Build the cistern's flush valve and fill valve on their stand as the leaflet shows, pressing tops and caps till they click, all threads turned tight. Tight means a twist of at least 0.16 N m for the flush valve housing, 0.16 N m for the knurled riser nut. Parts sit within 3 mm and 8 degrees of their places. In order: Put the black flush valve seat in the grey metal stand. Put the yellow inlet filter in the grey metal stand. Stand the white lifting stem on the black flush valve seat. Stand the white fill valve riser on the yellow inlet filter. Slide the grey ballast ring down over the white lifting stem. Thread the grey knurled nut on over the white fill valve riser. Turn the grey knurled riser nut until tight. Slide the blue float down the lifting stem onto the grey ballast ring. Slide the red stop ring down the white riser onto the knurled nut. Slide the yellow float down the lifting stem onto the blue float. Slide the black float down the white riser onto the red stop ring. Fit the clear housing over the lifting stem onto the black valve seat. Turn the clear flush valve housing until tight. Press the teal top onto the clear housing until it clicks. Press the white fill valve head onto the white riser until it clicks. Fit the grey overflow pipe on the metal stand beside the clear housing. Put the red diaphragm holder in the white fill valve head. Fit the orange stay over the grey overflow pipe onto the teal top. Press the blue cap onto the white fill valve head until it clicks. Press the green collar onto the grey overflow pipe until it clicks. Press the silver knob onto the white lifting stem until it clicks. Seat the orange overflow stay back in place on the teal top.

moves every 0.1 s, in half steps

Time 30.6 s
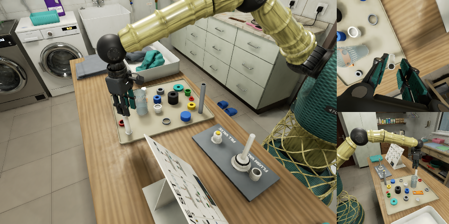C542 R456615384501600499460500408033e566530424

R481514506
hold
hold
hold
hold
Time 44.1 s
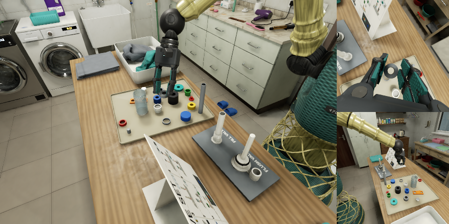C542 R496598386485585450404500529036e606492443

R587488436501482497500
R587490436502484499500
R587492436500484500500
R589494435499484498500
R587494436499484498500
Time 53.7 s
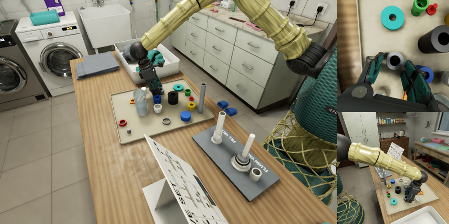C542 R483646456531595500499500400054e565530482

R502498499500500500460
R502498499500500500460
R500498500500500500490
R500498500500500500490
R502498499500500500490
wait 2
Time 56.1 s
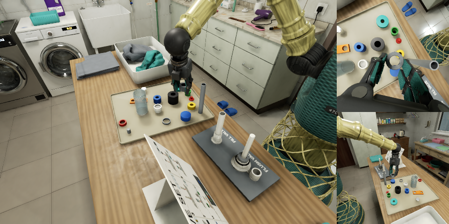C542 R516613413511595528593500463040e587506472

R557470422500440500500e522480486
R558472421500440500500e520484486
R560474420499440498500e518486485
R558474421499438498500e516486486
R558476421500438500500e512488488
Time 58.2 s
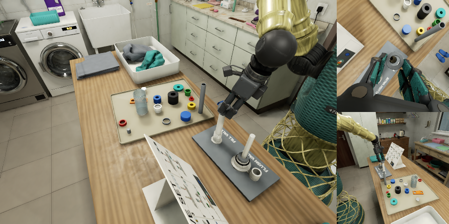C542 R550603366477595519562500578040e593500460

R500516500
R502518499
R502526499
R500538500
R500548500e484512485
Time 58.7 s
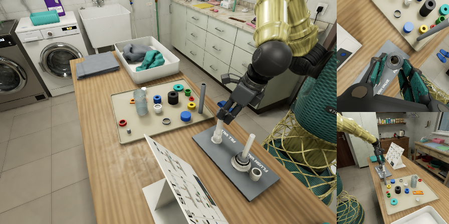C542 R550610366477595519562500578040e592501458

R500556500e480514480
R500562500e481514478
R502564499e480514476
R502560499e480514476
R500546500e485512481
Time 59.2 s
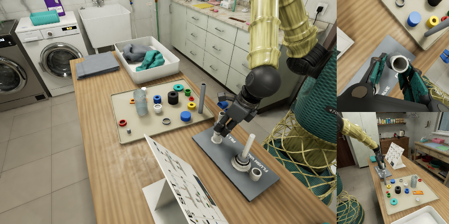C542 R550627366477595519562500578040e586505451

R500534500e489510485
R502524499e493508490
R502518499e496506491
R500514500e497504493
R500508500e496502495
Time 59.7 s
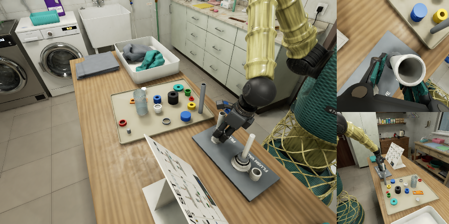C542 R550634366477595519562500578040e584507448

R500504500e497502499
Re499502498
hold
hold
Re488508508
Re472522521
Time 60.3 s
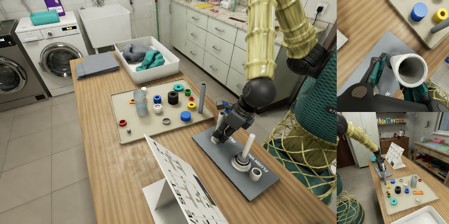C542 R550634366477595519562500578040e583507449

Re461534531
Re456540533
Re456542533
Re457544531
R500504500500502500500e461542526
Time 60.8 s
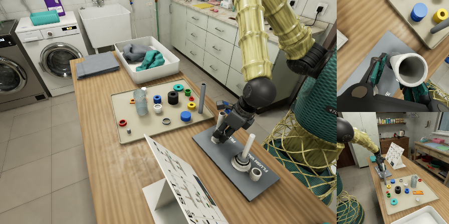C542 R550634366476595519562500578040e573517457

R498504496500522500500e478524501
R498504495498548501500
R494504492498576501500e503496459
R490504492498596501500e502500455
R487504495498604501500e502500462
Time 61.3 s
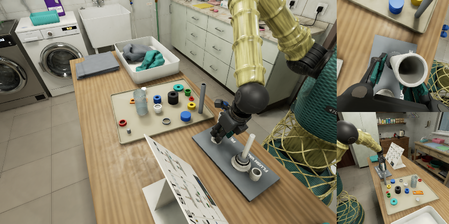C542 R548634365487595528590500544040e571519450

R486504498498606501500e503500472
R486504502498606501500e501500484
R486504504499604503500e503498497
R488504508501604502500e503494507
R489504509500606500500e507490516
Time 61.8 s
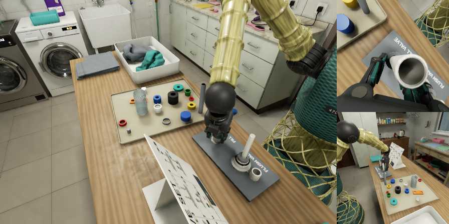C542 R544634365517595526585499448040e571519447

R492504512501606502500e514484522
R493504514501606502500e520478528
R496502515501606502500e527470531
R500502515501606502500e537464527
R503502516501606502500e546458523
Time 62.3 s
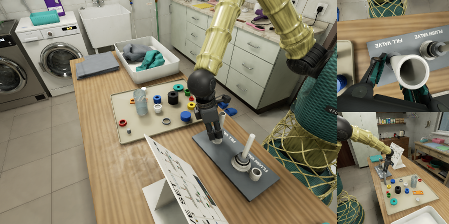C542 R542635369531595496489499401041e577513455

R507502515501604502500
R508502514502604499500
R512502512502606499500
R513502509502604499500
R514500507504604498500e588444442
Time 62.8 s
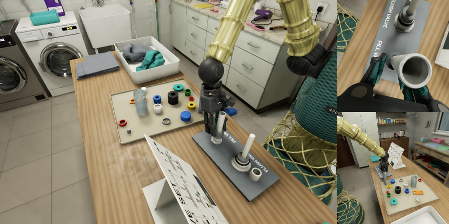C542 R545635372513595471410499457041e595498454

R516500501504604498500e596448421
R515500500504602498500e601456399
R514500496501596497500
R513500494501590497500
R512500492501584497500
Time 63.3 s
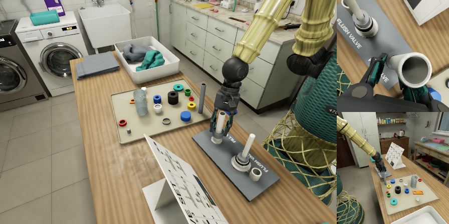C542 R549635372484595473413500549041e623487428

R511500491499580498500e595506376
R508500490499574498500e582514395
R507500490499562498500e565518416
R505500491499546498500e550518436
R502500495497524499500e523510468
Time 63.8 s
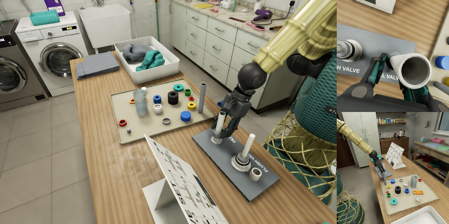C542 R550635371472595487457499590041e645491400

R501500497497508499500
hold
hold
R502500499497498499512
hold
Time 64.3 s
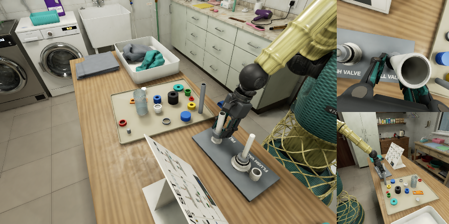C542 R551635370471595489463500593043e646492398

hold
R500500500500500500500
R500500500500494500500
R499500503500474500500
R496500511500450500500e441478577
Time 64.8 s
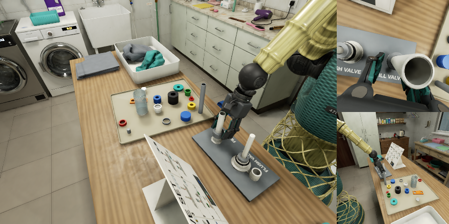C542 R551635370473595486455500589053e642490403

R492500512500432500500e430482589
R491500509502422499500e419488598
R490500507502416499500e408496612
R486500508499410498500e400506618
R485500507499406498500e397520613
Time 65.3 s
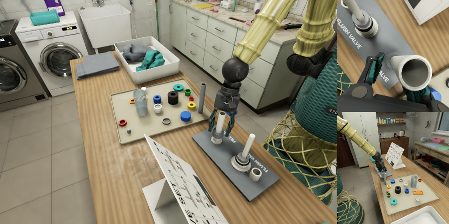C542 R548635373490595471406500533053e619488431

R486500502500400500500e398532604
R484500499500394500500e401542587
R485500496500392500500e404550565
R485500491502392499500e411554545
R488500488502392499500
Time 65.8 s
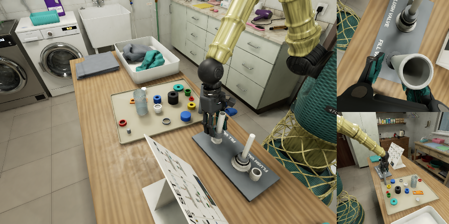C542 R544635372519595476422500437053e593500452

R491502484500394500500
R494502483500394500500
R498500481502392499500e446548483
R502500481502392499500
R505502482500394500500
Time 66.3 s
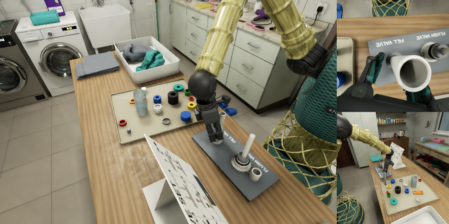C542 R542635368530595505515500401053e577513450

R510500482500394500500e476524471
R512500483502392499500e482520475
R514500487500392500500e491512480
R516500491500392500500e498506490
R517498494500392500500e498502501
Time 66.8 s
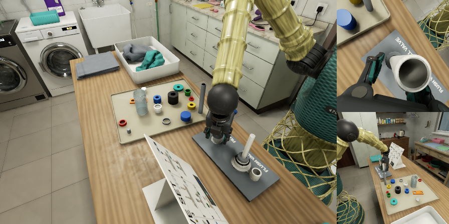C542 R545635364511595528593500464053e573518445

R519500498500394500500e499500512
R518500501501394502500e498498525
R518500505501392502500e496500539
R515498509500392500500e494504553
R512500512500394500500e489510569
